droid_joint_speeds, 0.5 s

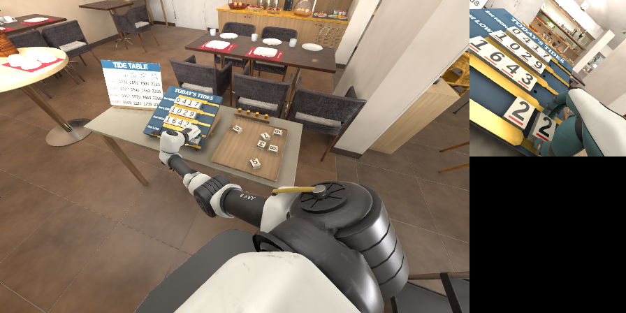R joints 42 -7 41 -63 -64 84, 656 -284 68, 18 -30 -94, 47 -81 35, 39, tips 15 19 124, 23 74 126, 6 74 125, -10 43 56, -22 42 51. Torso joints 359. Base. Head -40 50. Camera 65 -53 674, 47 -41 -78, -64 -77 2

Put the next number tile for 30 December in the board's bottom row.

[0.01, 0.00, -0.01, 0.01, 0.00, 0.00, 0.47, -0.002, -0.035, 0.004, 0.001, 0.026, 0.003, -0.001, 0.022, 0.005, 0.000, 0.000, 0.000, 0.000, 0.000, 0.000, 0.000, 0.000, 0.000, 0.000, 0.00, 0.00]
